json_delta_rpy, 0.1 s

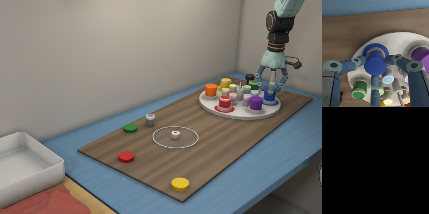R 345 -235 72, 1 0 -100, 57 82 0, 42, tips 0 -29 146, 26 14 146, -25 14 146. Base. Camera -228 1122 628, 57 -71 -41, -78 -63 1

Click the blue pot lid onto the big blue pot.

{"arm": {"position": {"x": 0.0, "y": 0.1, "z": 0.8}, "grip": 0.37, "thumb": {"thumb_x": 0.0, "thumb_y": -3.9, "thumb_z": -0.2}, "index": {"index_x": 3.9, "index_y": 2.2, "index_z": 0.1}, "middle": {"middle_x": -3.9, "middle_y": 2.2, "middle_z": 0.1}}}
